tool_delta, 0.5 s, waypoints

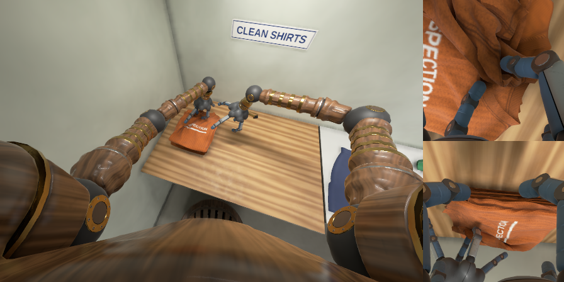R 116 754 576, -33 94 10, -81 -23 -54, 174, tips 0 -55 177, 60 0 179, 0 139 161, -137 0 162. L -88 833 707, -25 97 -1, -69 -17 71, 38, tips 0 27 179, 143 0 160, 0 -31 179, -146 0 157. Base. Head 5 60. Camera 1733, 0 87 50, 100 0 0

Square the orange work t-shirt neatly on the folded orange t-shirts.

R500500500500500500501t500499500i500501500m500500500r499500499 L500500500500500500480t500488500i503500497m500509500r501500500 B500500500
